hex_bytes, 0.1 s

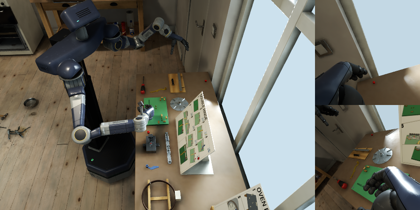R -93 1050 945, -47 43 77, 88 21 42, 35, tips 15 22 124, 21 72 125, 4 72 125, -13 72 121, -28 74 109. L 155 905 1350, 18 93 -30, -97 12 -22, 96, tips 15 12 123, 21 -106 124, 4 -106 125, -13 -107 122, -28 -104 102. Base. Camera 2077, 0 74 68, 100 0 0

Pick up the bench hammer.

8038188327B37307BCA37800800800800800800800800800800800800800800800800800800800800800000800800800800800800800800800800800800800800800800800800
